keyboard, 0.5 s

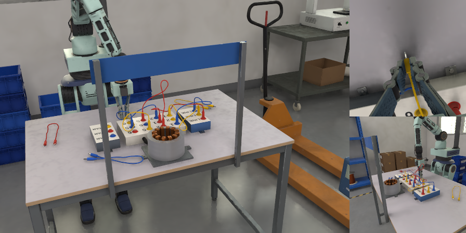R -268 709 1592, -2 100 5, 93 0 36, 11. Base. Camera 1546, -1 41 91, 100 3 0

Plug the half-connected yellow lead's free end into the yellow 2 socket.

> a32 f2 w40 i15 q11 j7 x11
